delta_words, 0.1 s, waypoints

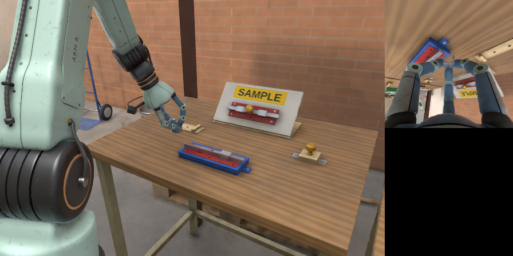R -65 365 822, 44 89 9, 29 -24 93, 14, tips 0 -19 146, 14 10 146, -8 4 142. Base. Camera 456, -2 42 91, 100 5 0

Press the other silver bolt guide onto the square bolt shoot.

R right 30 down 1 near 23 cw 27 close 14t500508497i492491495m501499499 B500500500
